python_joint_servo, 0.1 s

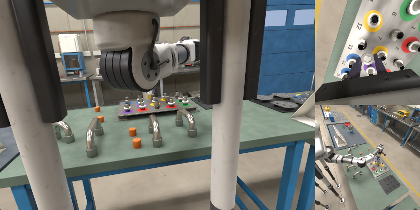R joints 45 94 -90 70 -87 91 -107, 862 -108 101, 0 0 -100, -75 -66 0, 35. Torso joints 670. Base. Camera -145 8 313, 95 -14 -29, -17 -98 -6
arm.servo_j([0.779, 1.634, -1.569, 1.213, -1.515, 1.594, -1.861])
arm.gripper.move(0.035)
torso.move(0.670)
base.move(0.000, 0.000, 0.000)

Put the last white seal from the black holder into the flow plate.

arm.servo_j([0.676, 1.636, -1.572, 1.185, -1.512, 1.591, -1.786])
arm.gripper.move(0.025)
